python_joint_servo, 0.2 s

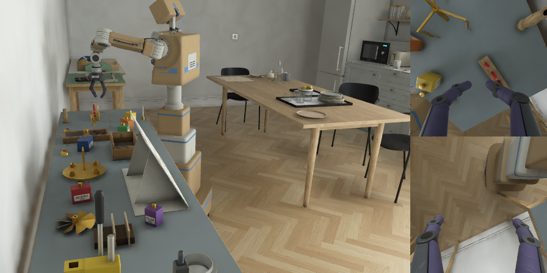R joints 114 62 -107 141 -84 9 77, 263 -343 195, 0 0 -100, 0 100 0, 126, tips 0 -74 146, 0 74 147. L joints 108 34 -118 98 -70 12 -30, 410 282 160, -1 0 -100, 100 -3 -1, 26, tips 0 22 146, 0 -21 147. Torso joints 529. Base. Camera -785 2343 653, 22 -92 -31, -97 -24 3
right.servo_j([1.990, 1.091, -1.874, 2.454, -1.461, 0.157, 1.341])
right.gripper.move(0.126)
right.move_thumb(0.000, -0.074, 0.146)
right.move_index(0.000, 0.074, 0.147)
left.servo_j([1.890, 0.592, -2.066, 1.703, -1.218, 0.213, -0.517])
left.gripper.move(0.026)
left.move_thumb(0.000, 0.022, 0.146)
left.move_index(0.000, -0.021, 0.147)
torso.move(0.529)
base.move(0.000, 0.000, 0.000)

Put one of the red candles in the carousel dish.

right.servo_j([1.990, 1.090, -1.875, 2.454, -1.461, 0.157, 1.343])
left.servo_j([1.808, 0.665, -2.094, 1.659, -1.170, 0.136, -0.464])
